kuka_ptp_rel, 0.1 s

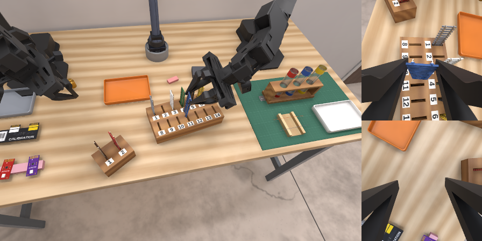R joints 26 -4 103 19 82 82, 327 -266 189, -16 27 -95, 85 53 0, 50. L joints 40 19 86 42 56 118, 386 47 170, -7 -67 -74, -99 -5 14, 29. Camera 699 -71 588, -50 15 -85, 20 98 6

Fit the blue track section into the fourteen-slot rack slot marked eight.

L: PTP_REL {A1 0.92, A2 4.06, A3 -6.36, A4 -0.40, A5 2.28, A6 2.28}
L: GRIP(19.1)
